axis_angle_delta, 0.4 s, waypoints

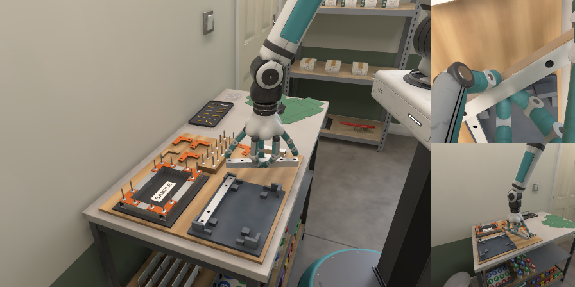R 483 34 79, -1 -2 -100, -3 100 -2, 17, tips 0 -17 146, 97 -32 142, 8 14 146, -9 14 145, -95 -31 143. Base. Camera 576 779 560, 4 -87 -50, -100 -3 -3

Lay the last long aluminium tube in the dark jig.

position: 0.4 5.9 0.4; rotation: -0.01 0.04 1.00 24.8; gripper: 0.2; thumb: 0.0 1.4 -0.8; index: -0.4 0.1 0.2; middle: -0.4 -1.2 -0.7; ring: 0.3 -1.0 -0.5; little: 0.4 0.1 0.2
base: 0.0 0.0 0.0
